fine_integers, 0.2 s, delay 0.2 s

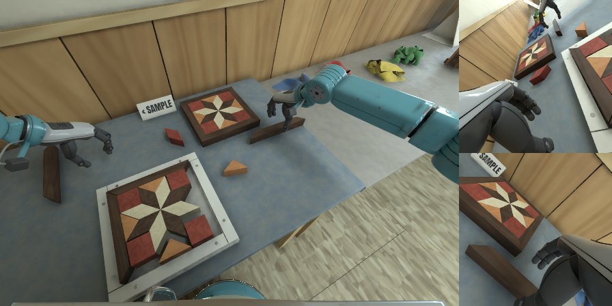R 630 -166 56, 0 0 -100, 91 42 0, 63, tips 15 8 125, 21 86 126, 4 86 126. L 459 355 89, 0 0 -100, -79 62 0, 43, tips 15 -18 124, 21 -76 125, 4 -76 125. Base. Camera 142 0 517, 61 0 -80, 0 -100 0
62993,-16621,5623,-16838,-26485,-40,6336,1507,756,12452,2127,8585,12563,425,8598,12571,45908,35539,8928,13736,-28210,25,4292,1507,-1781,12420,2135,-7555,12493,372,-7590,12539,0,0,0

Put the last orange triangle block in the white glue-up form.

63003,-16622,5612,-16839,-26484,-29,6378,1484,724,12454,2124,8606,12562,425,8578,12569,45628,45863,8708,10186,-29682,-28,4313,1516,-1764,12421,2133,-7561,12491,374,-7597,12535,1,0,0
